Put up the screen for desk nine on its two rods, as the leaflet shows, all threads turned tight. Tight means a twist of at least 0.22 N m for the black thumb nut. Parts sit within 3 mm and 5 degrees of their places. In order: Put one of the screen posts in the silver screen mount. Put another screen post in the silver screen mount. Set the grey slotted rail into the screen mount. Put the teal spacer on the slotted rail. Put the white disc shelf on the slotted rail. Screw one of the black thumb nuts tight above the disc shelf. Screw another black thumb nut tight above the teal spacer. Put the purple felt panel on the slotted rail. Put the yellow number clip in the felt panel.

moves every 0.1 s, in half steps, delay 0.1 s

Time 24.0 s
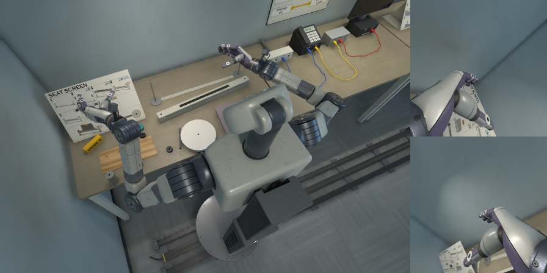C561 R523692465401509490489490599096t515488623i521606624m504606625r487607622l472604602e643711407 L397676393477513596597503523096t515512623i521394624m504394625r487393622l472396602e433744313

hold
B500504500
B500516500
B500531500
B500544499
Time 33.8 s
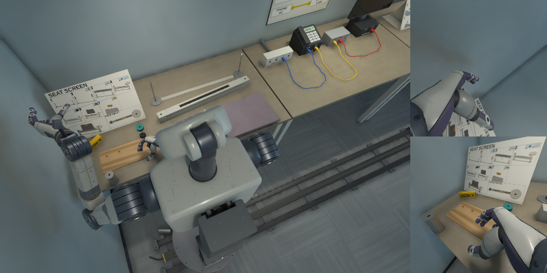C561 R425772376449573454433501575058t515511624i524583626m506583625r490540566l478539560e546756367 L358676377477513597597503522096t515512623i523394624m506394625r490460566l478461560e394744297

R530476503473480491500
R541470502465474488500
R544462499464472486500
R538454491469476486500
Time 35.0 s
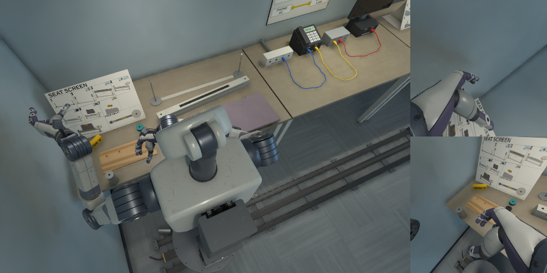C561 R432737356473577442433528568058t515511624i524583626m506583625r490540566l478539560e528741387 L358676377477513597597503522096t515512623i523394624m506394625r490460566l478461560e394744297

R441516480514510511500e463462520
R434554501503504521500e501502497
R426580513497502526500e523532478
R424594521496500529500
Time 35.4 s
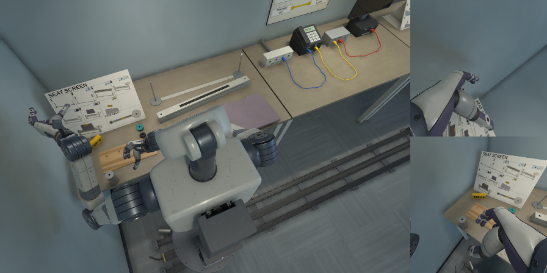C561 R418739351463580454437515577058t515510624i524583626m506583625r490540566l478539560e518734390 L358676377477513597597503522096t515512623i523394624m506394625r490460566l478461560e394744297

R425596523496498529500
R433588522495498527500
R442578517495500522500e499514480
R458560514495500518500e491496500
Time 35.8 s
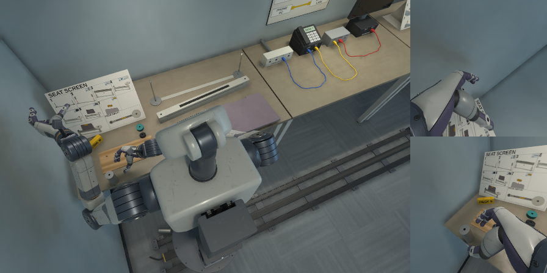C561 R402758355448570451435504576058t515510624i524583626m506583625r490540566l478539560e521741383 L358676377477513597597503522096t515512623i523394624m506394625r490460566l478461560e394744297

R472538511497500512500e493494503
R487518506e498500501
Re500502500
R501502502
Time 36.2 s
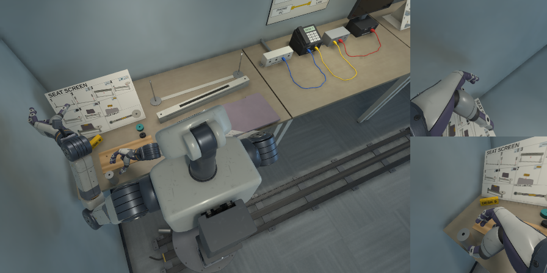C561 R395766357442564450434500575058t515510624i524583626m506583625r490540566l478539560e519741383 L358676377477513597597503522096t515512623i523394624m506394625r490460566l478461560e394744297

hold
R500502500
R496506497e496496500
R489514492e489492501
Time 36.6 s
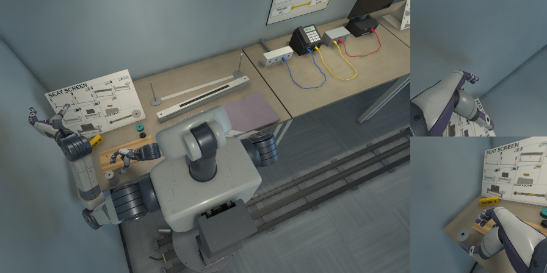C561 R395767357442564450434500576058t515510624i524583626m506583625r490540566l478539560e519741383 L358676377477513597597503522096t515512623i523394624m506394625r490460566l478461560e394744297

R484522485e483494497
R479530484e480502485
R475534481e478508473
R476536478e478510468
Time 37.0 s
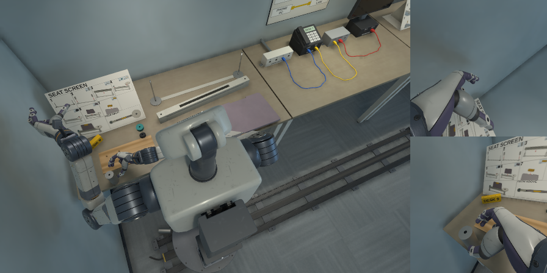C561 R391772354442564450434500576058t515510624i524583626m506583625r490540566l478539560e516740382 L358676377477513597597503522096t515512623i523394624m506394625r490460566l478461560e394744297

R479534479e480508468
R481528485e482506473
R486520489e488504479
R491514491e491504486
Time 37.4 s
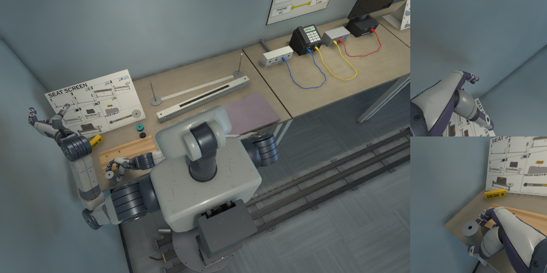C561 R387779350442564450434500575058t515510624i524583626m506583625r490540566l478539560e511741375 L358676377477513597597503522096t515512623i523394624m506394625r490460566l478461560e394744297

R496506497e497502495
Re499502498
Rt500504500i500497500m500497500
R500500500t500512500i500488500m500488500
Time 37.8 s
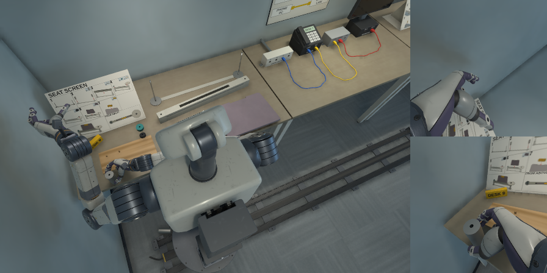C561 R386780349442564450434500576058t515511624i524583626m506583625r490540566l478539560e510742373 L358676377477513597597503522096t515512623i523394624m506394625r490460566l478461560e394744297

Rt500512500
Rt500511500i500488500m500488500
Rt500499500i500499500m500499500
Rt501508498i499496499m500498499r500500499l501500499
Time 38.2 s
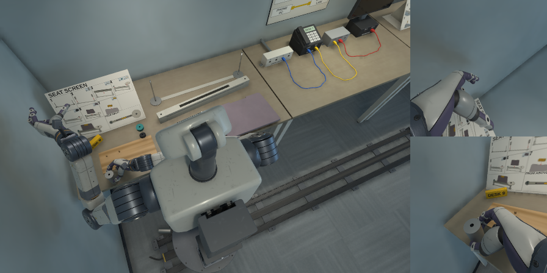C561 R386780349442564450434500576035t515521625i524572626m506571626r490540566l478539560e510742373 L358676377477513597597503522096t515512623i523394624m506394625r490460566l478461560e394744297

Rt502520494i499491497m500493496r500500497l501500497
Rt502528491i498487496m500488495
Rt502525492i499486496r500500497l501500497
Rt503527492i498483496m499486496r500500497l501500497
Rr500500497
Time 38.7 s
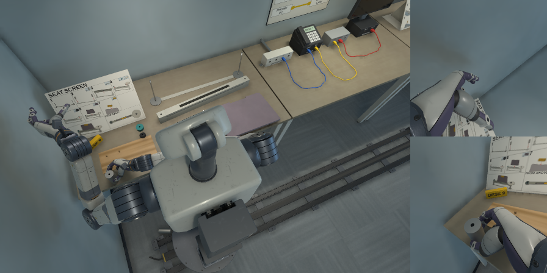C561 R386780349442564450434500576033t515524624i524571625m506571624r490540563l479539557e510742373 L358676377477513597597503522096t515512623i523394624m506394625r490460566l478461560e394744297

Ri498484496r500500497l500500498
Rr500500497l500500498
hold
R500494500r500501498l500501498
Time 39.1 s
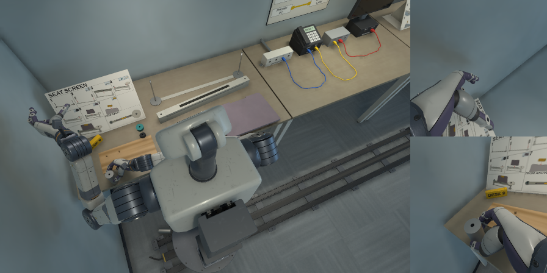C561 R386780349442564450434500576032t515523624i524571625m505570625r490540559l479539554e510742373 L358676377477513597597503522096t515512623i523394624m506394625r490460566l478461560e394744297

R500486500
R500476500
R500470500r499501499l500501499e500490513
R500466500e498490514
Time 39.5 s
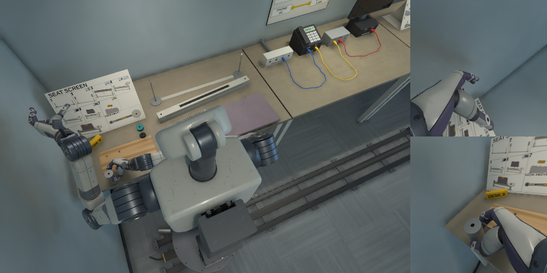C561 R386777349442564450435500576032t515523624i524571625m505570625r490540558l479540552e510742374 L358676377477513597597503522096t515512623i523394624m506394625r490460566l478461560e394744297

R500470500e499492512
R501480502t502528491r500502499l500501499e500494509
Re500496504
hold
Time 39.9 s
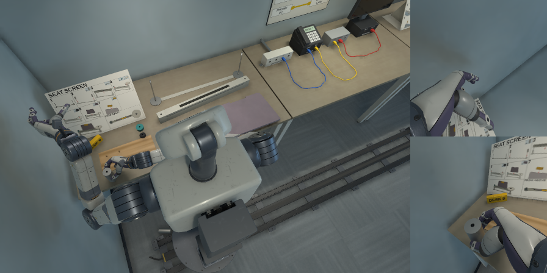C561 R386771349442564450435500576032t515523624i524571625m505570625r490541557l478541551e510740377 L358676377477513597597503522096t515512623i523394624m506394625r490460566l478461560e394744297

hold
hold
B500495500
R500498500 B500485500
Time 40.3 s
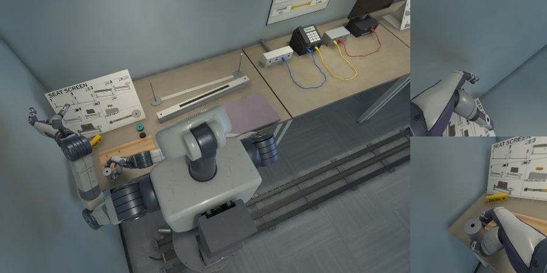C561 R386771349442564450434500576032t514523624i524571625m505570625r490543556l478542551e510740377 L358676377477513597597503522096t515512623i523394624m506394625r490460566l478461560e394744297

B500472500
B500461500
R508496503 B500451500
B499443501
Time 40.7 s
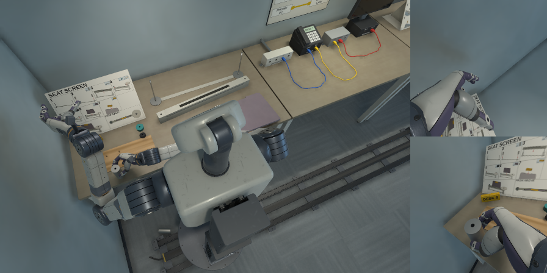C561 R398771354442565450434500576032t514523624i524571625m505570625r490543556l478542551e520740381 L370676382478513597597503522096t515512623i523394624m506394625r490460566l478461560e404744301

B499438501
B500435501
B500436500
B500438500
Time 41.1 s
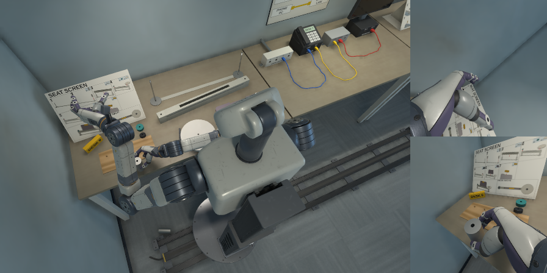C561 R423771364442564450434500575032t514523624i524571625m505570625r490543556l478542551e544740391 L395675392477513596597503523096t515512623i523394624m506394625r490460566l478461560e428744311

B500443500
B500451501
B500460501
B500471500
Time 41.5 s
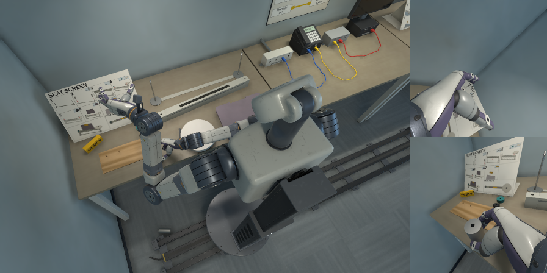C561 R445771374442564449434500575032t514523624i524571625m505570625r490543556l478542551e567740401 L418675401477513596597503523096t515512623i523394624m506394625r490460566l478461560e451744320

B500482500
hold
hold
hold
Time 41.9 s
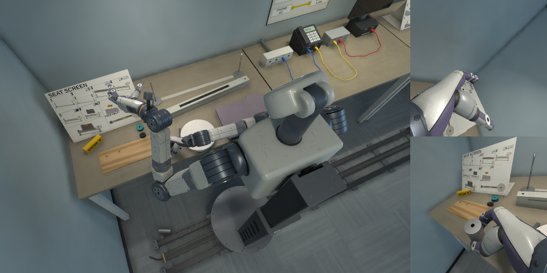C561 R451771376442564449434500575032t514523624i524571625m505570625r490543556l478542551e575740404 L424675404477513596597503523096t515512623i523394624m506394625r490460566l478461560e459744324

hold
hold
R508496512500502500500
R511494523502504499500e509490522
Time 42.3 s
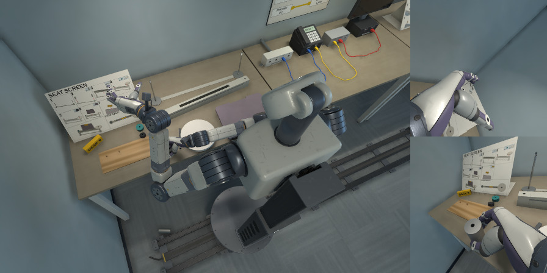C561 R451771376442564450434500575032t514523624i524571625m505570625r490543556l478542551e575740404 L423676404477513596597503523096t515512623i523394624m506394625r490460566l478461560e459744324

R521492543502508499500t504528491e519482540
R531488565502510499500e533486544
R543486588504514498500e548498539
R550480603505518497500e557500535
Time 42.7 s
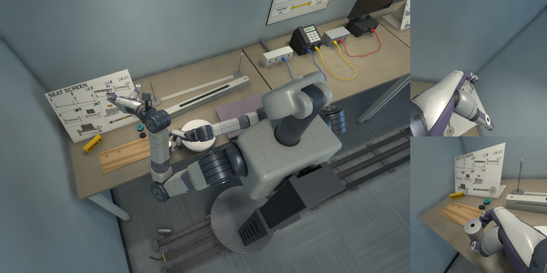C561 R456769388440566455439500579032t515523624i524571625m505570625r490543556l478542551e579737411 L423676404477513596597503523096t515512623i523394624m506394625r490460566l478461560e459744323

R555480609505518497500e558494537
R554480612505518497500e557488539
R553482610504520500500e554486538
R554480612504520500500
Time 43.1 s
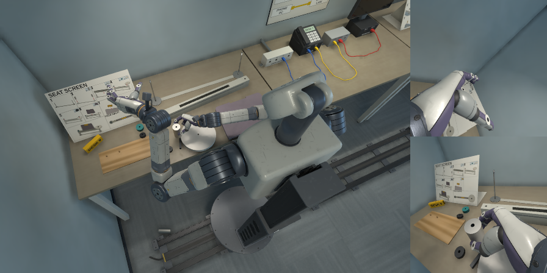C561 R467765412435568466451497587032t515523624i524571625m505570625r490543556l478542551e591736419 L423676404477513596597503523096t515512623i523394624m506394625r490460566l478461560e459744323

R555478609504518498500
R559476607504518498500
R563476603504520498500e554476529
R567474601501520497500e554472529
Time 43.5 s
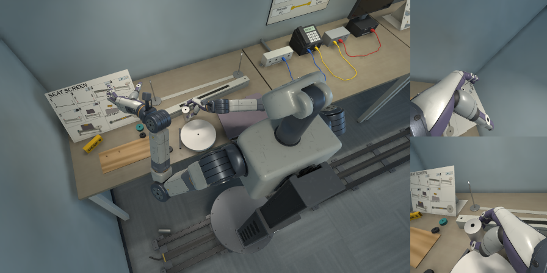C561 R479761436432570477464495593032t515523624i524571625m505570625r490543556l478542551e603733426 L423676404477513596597503523096t515512623i523394624m506394625r490460566l478461560e459744324

R570470599499520498500e557472526
R573470596499518498500e560472522
R576470597499518498500e559470520
R575468595498520501500e555468518
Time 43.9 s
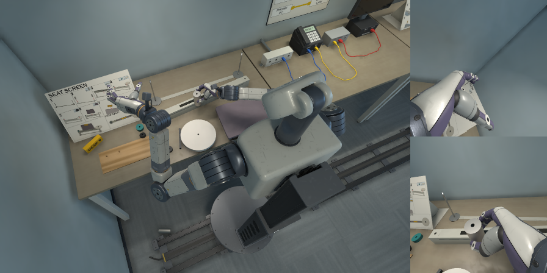C561 R495755457430571487477496597032t515523624i524571625m505570625r490543556l478542551e615727432 L423676404477513596597503523096t515512623i523394624m506394625r490460566l478461560e459744324

R574468593498520501500
R575468595499520498500
R576468592499520498500
R578466593498522501500e545468510
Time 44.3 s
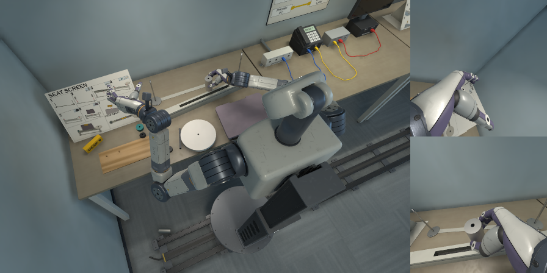C561 R511748478429571497492497600032t515523624i524571625m505570625r490543556l478542551e626720435 L423676404477513596597503523096t515512623i523394624m506394625r490460566l478461560e459744323

R578462589499522503500e542468509
R578458589500524504500e538470506
R579458586500526504500e532476502
R579458584500528504500e528478502
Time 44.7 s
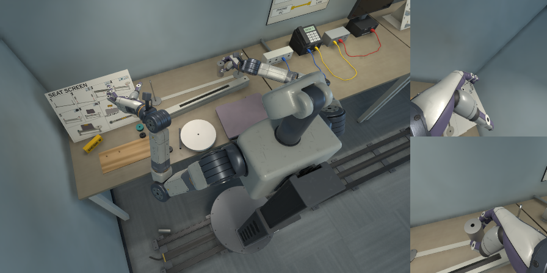C561 R527739498428569508509498600032t515523624i524571625m505570625r490543556l478542551e635714436 L423676404477513596597503523096t515512623i523394624m506394625r490460566l478461560e459744324

R581458585500528504500e525480501
R580456583502526504500e521476503
R580458583502526504500e515478504
R577462581500526504500e510476506
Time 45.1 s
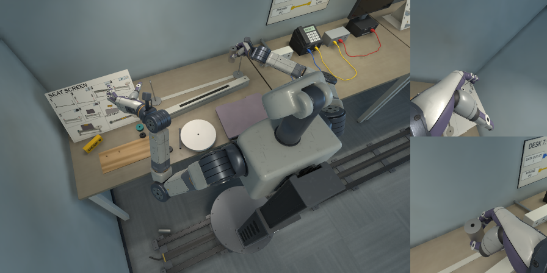C561 R545730517429567523529498596032t515523624i524571625m505570625r490543556l478542551e641709437 L423676404477513596597503523096t515512623i523394624m506394625r490460566l478461560e459744324

R565474571500524504500
R553486559502520504500
R536504538501512502500
R522516523501508502500
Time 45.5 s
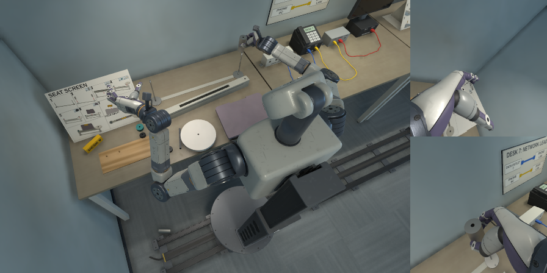C561 R558726532432564534544499590032t515523624i524571625m505570625r490543556l478542551e642705438 L423676404477513596597503523096t515512623i523394624m506394625r490460566l478461560e459744324

R509522509
R501520502
R499512498
hold
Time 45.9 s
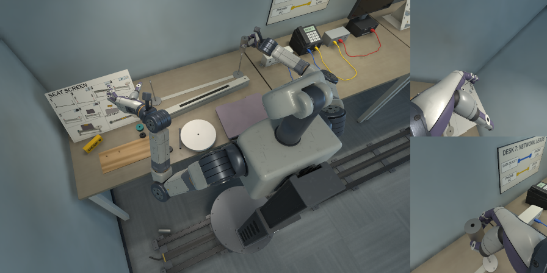C561 R560730534432564536546499589032t515523624i524571625m505570625r490543556l478542551e641707437 L423676404477513596597503523096t515512623i523394624m506394625r490460566l478461560e459744324

hold
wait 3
R497498499
hold
hold
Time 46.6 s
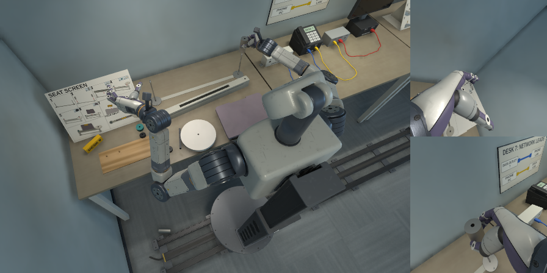C561 R560730534432564536546499589032t515523624i524571625m505570625r490543556l478542551e641708437 L423676404477513596597503523096t515512623i523394624m506394625r490460566l478461560e459744324

hold
R502500499
R504504498499500498500
R505508497498500496500
R503510496
R501508497t502527492i498484496m501487496
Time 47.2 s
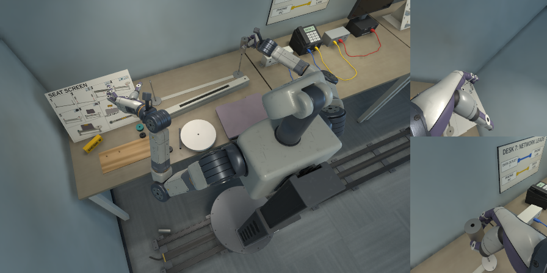C561 R560731534433565535546499589032t515523624i524571625m505570625r490543556l478542551e641708437 L423676404477513596597503523096t515512623i523394624m506394625r490460566l478461560e459744324

R500506500
R500506500
R500506500
R500508500
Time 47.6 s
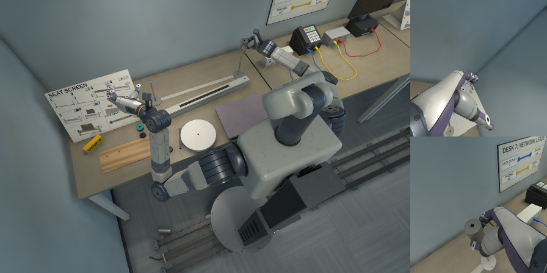C561 R560733533433565535546499589032t514523624i523570625m507570625r490543556l478542551e641708437 L423676404477513596597503523096t515512623i523394624m506394625r490460566l478461560e459744324

R500512500
R498516501
R498514505
R498506505t503528491m499487495
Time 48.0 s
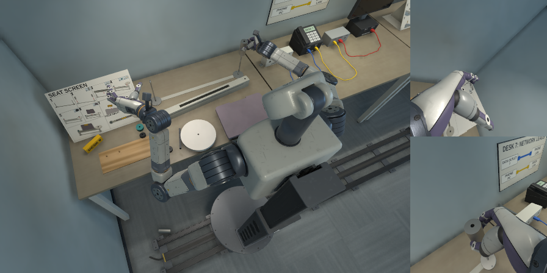C561 R560735533433565535546499589032t514523624i523570625m507570625r490543556l478542551e641709437 L423676404477513596597503523096t515512623i523394624m506394625r490460566l478461560e459744324

R503504501500500500500
R503504496
R504504494
R502504495
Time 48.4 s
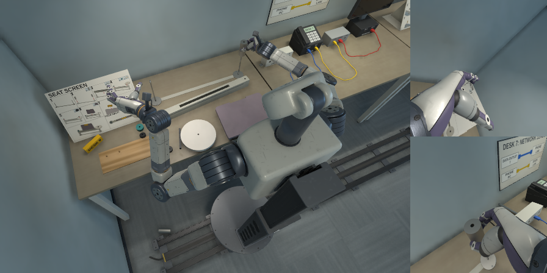C561 R560736533433565535546499589032t515522624i523570625m507569625r490543556l478542551e641710437 L423676404477513596597503523096t515512623i523394624m506394625r490460566l478461560e459744324

R502502499
R498502501
R496502500
R496502500
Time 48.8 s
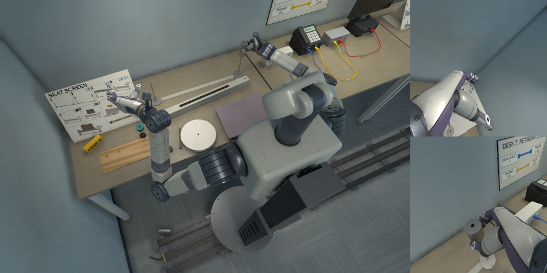C561 R560737533433565535546499589032t515522624i523570625m507569625r490543556l478542551e641710436 L423676404477513596597503523096t515512623i523394624m506394625r490460566l478461560e459744324

R498502501
R503502501
R507502501
R507502501
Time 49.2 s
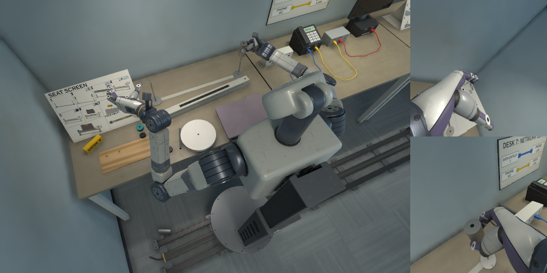C561 R560738533433565535546499589032t514522624i523570625m507569625r490543556l478542551e641710436 L423676404477513596597503523096t515512623i523394624m506394625r490460566l478461560e459744324

R503502501
R498502501e499494503
hold
hold
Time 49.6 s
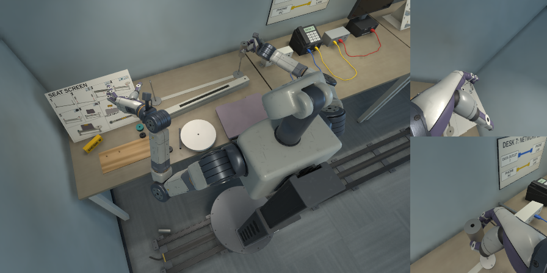C561 R560738533433565535546500589032t515522624i523570625m507569625r490543556l478542551e641710436 L423676404477513596597503523096t515512623i523394624m506394625r490460566l478461560e459744324

hold
R500510500t504529491
R500526500
R500552500
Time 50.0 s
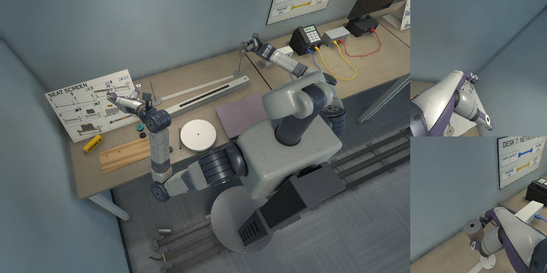C561 R560739533433565535546499589032t515522624i523570625m507569625r490543556l478542551e641710436 L423676404477513596597503523096t515512623i523394624m506394625r490460566l478461560e459744323

R500572500
R500584500
R499588498e481532489
R501590497
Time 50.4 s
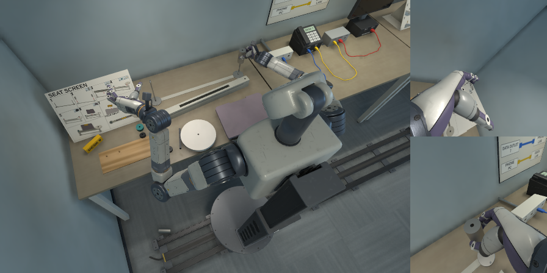C561 R560753534433565535546499589032t516522624i523570625m507569625r490543556l478542551e638716434 L423676404477513596597503523096t515512623i523394624m506394625r490460566l478461560e459744324

R500586500
R499582498
R499568498
R500544500
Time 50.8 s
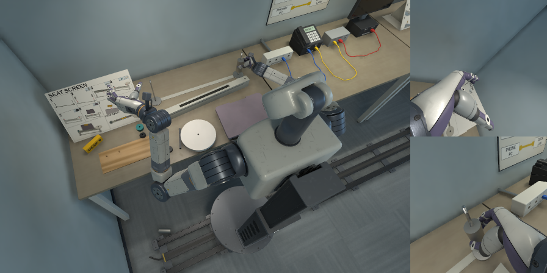C561 R560772533433565535546499589032t516522624i523570625m507569625r490543556l478542551e632724432 L423676404477513596597503523096t515512623i523394624m506394625r490460566l478461560e459744324

R500524500
hold
hold
hold
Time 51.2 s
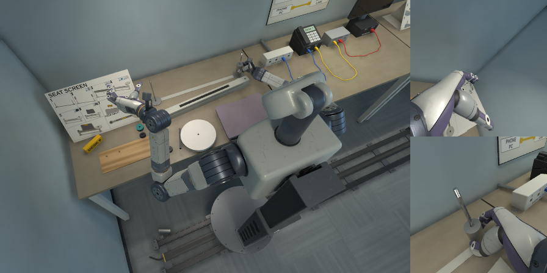C561 R560779533433565535546499589032t516522624i523570625m507569625r490543556l478542551e629726430 L423676404477513596597503523096t515512623i523394624m506394625r490460566l478461560e459744324

R500500500t501522494i499489497m499491497 Lt500499500m500501500
Rt500508499i500496499m500497499
Rt500499500i500501500m500501500
Rt500497500i500503500m500503500
Rt500495500i500505500m500505500
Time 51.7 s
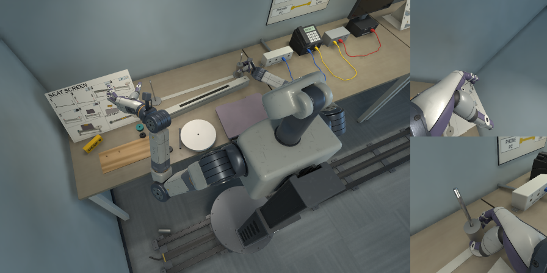C561 R560778533433565535546499589035t516521624i524571625m507570625r490543556l478542551e629726430 L423676404477513596597503523096t515511623i523394624m506395625r490460566l478461560e459744324

Rt500492500i500509500m500509500r500500503l500498504
Rt500494500i500506500m500507500r500499504l500499503
Rt500497500m500504500r500498507l501498505
Rl501499502
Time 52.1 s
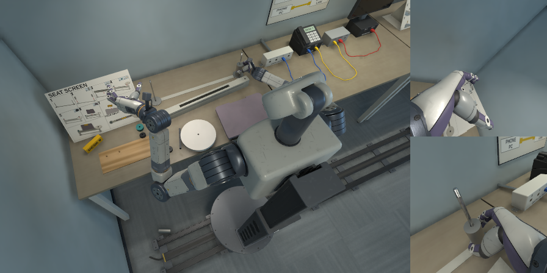C561 R560779533433565535546499589050t516514624i524579625m507579625r490542559l478540553e629726430 L423676404477513596597503523096t515511623i523394624m506395625r490460566l478461560e459744324

Rt500501500r500501503l500500502
Rr500500502l500500502
Rr500500502
Lt500490501i500508501m500506500
R504494498r500499501l500500502 L494506496496496502500t500483501i500515501m500512500
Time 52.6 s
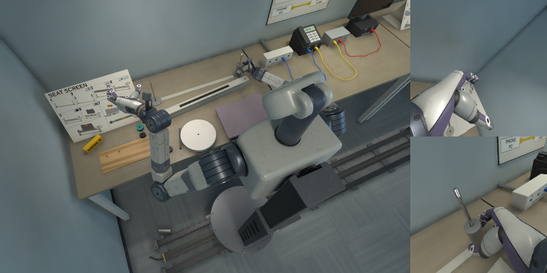C561 R560779533433565535546499589050t516514624i524580625m507579625r490541564l478540557e629726430 L423676404477513596597503523096t515511623i523394624m506395625r490460566l478461560e459744324

R509488496r500499501 L485514492492492502500t500484501i501514501m500512500
R520478490e536486500 L472526484484486503500t500487500i501511500m500512500
R528468484501498502500t499495500i500505500m500505500l501500501 L460536477477480507500t500493500i500511500m500512500
R542462471501494506500 L448550470469474509500t500497500i500499500m500501500
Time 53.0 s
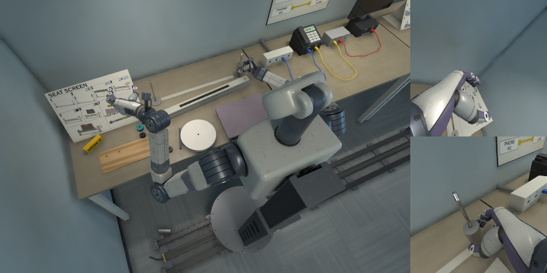C561 R562776532433565535546499589050t516514624i524580625m507579625r490540566l478540559e633725430 L419679402471519594596506528069t515493624i524411626m506408625r490460566l478461560e459744322

R554462456501490511500 L439562465462468509500t500489500i500502500m500503500r500500499l501500499e489492459
R564468440502482517500t500498500i500501500 L433566463459464511500t500498500i500503500m500505500r500500499l501500500e487488460
R571476426504476522500 L433566463459464511500t500492500l500500499e490488465
R578482418504470527500 L441568464459468511500t500503500r500500501l500500501e494490465
